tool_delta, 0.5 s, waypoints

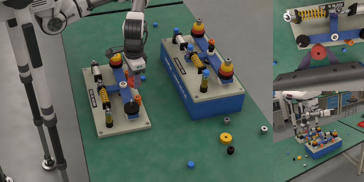R -14 897 1040, 0 100 1, -35 -1 94, 49. Base. Camera 1837, 0 67 74, 100 1 0

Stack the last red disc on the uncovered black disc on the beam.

R532439503500500511461 B500500500
